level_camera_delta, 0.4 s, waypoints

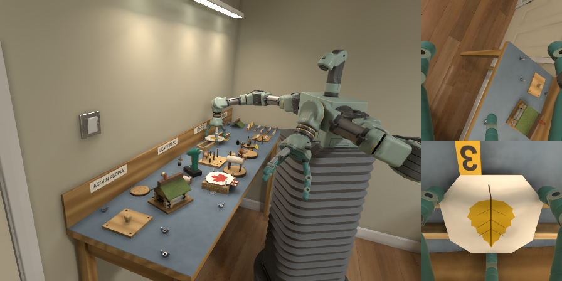R 61 560 1758, 0 100 0, -85 0 -53, 127, tips 0 -72 148, 61 35 148, -63 36 148. L 217 347 700, -46 79 -40, -60 -62 -51, 142, tips 0 82 147, 71 -41 147, -71 -41 147. Base. Camera 597, 2 31 95, 100 -5 0

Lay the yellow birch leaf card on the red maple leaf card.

R506460498500501499485t500509502i486493502m514493503 L500500500 B500500500
